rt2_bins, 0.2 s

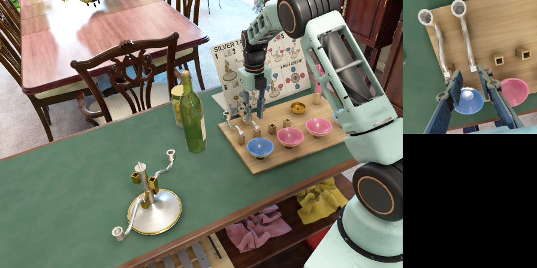R 531 -257 121, -2 2 -100, -39 -92 -1, 32. Base. Camera -11 477 819, 57 -50 -65, -72 -69 -10

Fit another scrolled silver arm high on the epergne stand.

0 127 125 123 128 131 123 195 128 128 128
